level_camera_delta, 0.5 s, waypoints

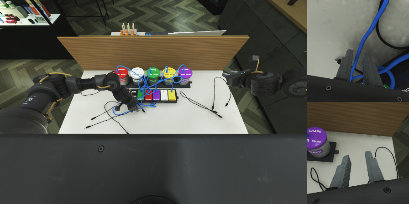R 419 439 403, 0 60 80, 95 -25 19, 28. L -119 681 293, 27 96 -3, -39 14 91, 20. Base. Head 0 63. Camera 708, 0 89 46, 100 0 0

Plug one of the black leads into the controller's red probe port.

R500500500 L500500500500500500480 B500500500
